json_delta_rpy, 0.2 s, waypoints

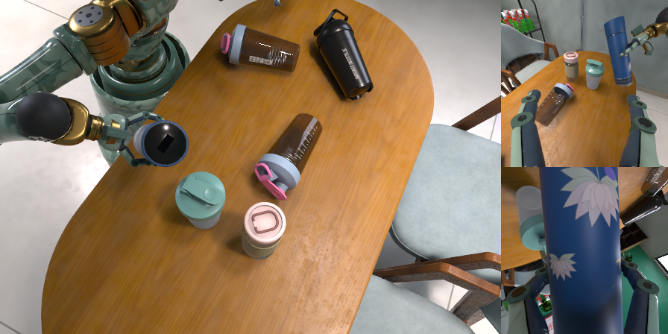R 349 -336 229, 63 45 -63, -21 88 42, 57, tips 0 -34 96, 0 34 97. L 375 -49 310, 33 -87 -37, -93 -36 -1, 83, tips 0 50 96, 0 -49 97. Camera 597 -544 794, -14 39 -91, 90 44 4

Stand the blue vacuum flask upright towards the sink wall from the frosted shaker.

{"right": {"position": {"x": -21.4, "y": -10.6, "z": -11.2}, "rotation": {"roll": -2.9, "pitch": -6.3, "yaw": 5.9}, "grip": 0.51, "thumb": {"thumb_x": 0.0, "thumb_y": 37.7, "thumb_z": -12.4}, "index": {"index_x": 0.0, "index_y": -51.6, "index_z": -26.9}}, "left": {"position": {"x": 0.1, "y": 0.0, "z": 0.0}}}
